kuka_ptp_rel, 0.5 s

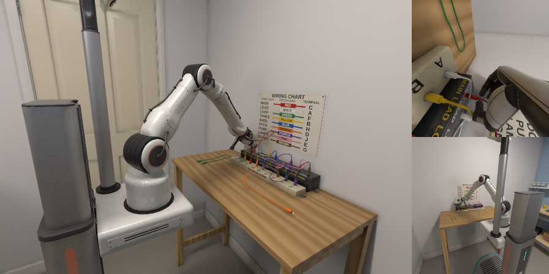R joints -21 39 94 -29 -22 -34, 826 305 103, 82 -14 -56, 17 99 1, 4, tips 25 49 154, 26 86 157, 9 62 103, -14 57 92, -31 55 83. Torso joints 556. Base. Camera -81 -642 472, 48 84 -24, 87 -50 1

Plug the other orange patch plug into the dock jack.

PTP_REL {A1 -0.25, A2 -0.98, A3 1.41, A4 1.36, A5 -0.31, A6 -1.09}
GRIP(4.0)
SET_index({index_x 0.1, index_y -0.9, index_z -0.1})
SET_middle({middle_x 0.5, middle_y -0.1, middle_z 1.7})
SET_ring({ring_x 0.1, ring_y -0.1, ring_z 1.0})
SET_little({little_x 0.7, little_y -0.2, little_z 1.1})
